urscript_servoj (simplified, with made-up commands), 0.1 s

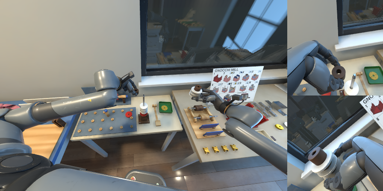R joints -10 76 -15 126 34 -10 115, 548 -229 310, 32 89 -34, 92 -37 -13, 32, tips 17 13 123, 26 77 125, 6 45 63, -14 43 56. L joints 30 71 -38 142 38 -73 107, 511 121 329, 14 -49 -86, -93 -37 6, 15, tips 16 -23 123, 25 -65 125, 6 -45 63, -14 -43 56. Torso joints 728. Head 8 47. Camera 129 12 714, 67 10 -73, 15 -99 0
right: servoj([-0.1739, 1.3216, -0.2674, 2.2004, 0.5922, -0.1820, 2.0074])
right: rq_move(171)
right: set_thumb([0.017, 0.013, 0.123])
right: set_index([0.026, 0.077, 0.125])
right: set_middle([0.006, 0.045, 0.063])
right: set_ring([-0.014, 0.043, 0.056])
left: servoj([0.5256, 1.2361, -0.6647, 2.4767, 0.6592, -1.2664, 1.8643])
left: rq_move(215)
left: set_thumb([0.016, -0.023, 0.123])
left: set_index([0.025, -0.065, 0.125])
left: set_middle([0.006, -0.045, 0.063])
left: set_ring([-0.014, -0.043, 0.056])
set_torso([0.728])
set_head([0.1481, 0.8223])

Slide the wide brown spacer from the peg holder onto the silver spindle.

right: rq_move(210)
right: set_thumb([0.022, 0.040, 0.118])
right: set_index([0.024, 0.049, 0.118])
right: set_ring([-0.013, 0.043, 0.056])
left: servoj([0.5278, 1.2328, -0.6675, 2.4754, 0.6571, -1.2675, 1.8651])
left: rq_move(255)
left: set_thumb([0.018, -0.037, 0.121])
left: set_index([0.024, -0.050, 0.120])
left: set_ring([-0.013, -0.043, 0.056])
